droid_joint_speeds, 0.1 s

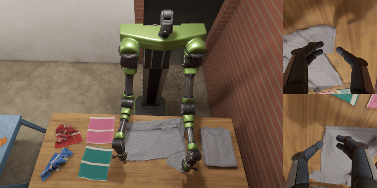R joints 10 27 74 19 -65 151, 690 -291 931, 0 0 -100, -96 -29 0, 33, tips 0 -26 145, 12 25 147, -12 24 146. L joints 1 42 48 21 -55 145, 770 195 931, 0 0 -100, 89 -46 0, 33, tips 0 26 146, 12 -24 146, -12 -25 147. Torso joints 704. Base. Camera 798 -151 2293, -46 1 -89, 1 100 0

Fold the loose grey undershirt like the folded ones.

[-0.01, 0.01, 0.00, -0.01, -0.01, 0.01, 0.74, 0.000, 0.000, 0.000, 0.000, 0.000, 0.000, 0.000, 0.000, 0.000, 0.00, 0.00, 0.01, 0.00, -0.01, 0.01, 0.74, 0.000, 0.000, 0.000, 0.000, 0.000, 0.000, 0.000, 0.000, 0.000, -0.087, 0.000, 0.000, 0.00]
